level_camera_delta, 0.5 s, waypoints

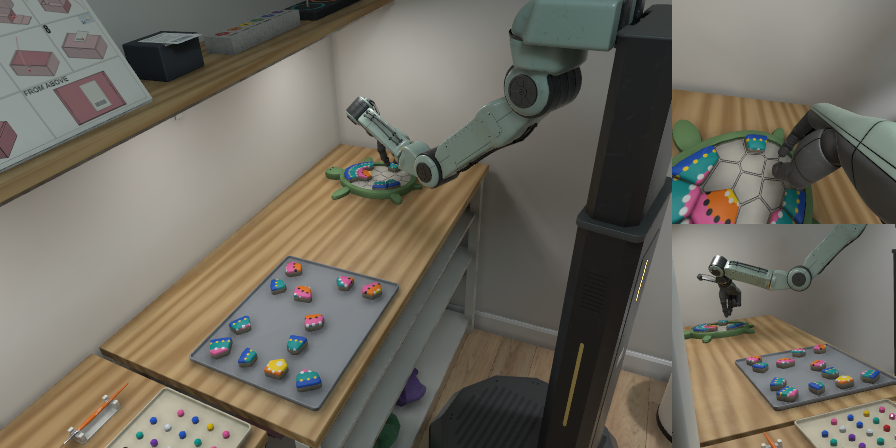R 121 810 1655, -3 99 13, 93 -2 38, 3, tips 19 40 149, 21 72 150, 8 52 90, -13 48 79. Base. Camera 893, -5 53 84, 100 9 0

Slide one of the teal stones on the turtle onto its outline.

R485507471487461492499t500500500i500500500m500500500r500500500 B500500500
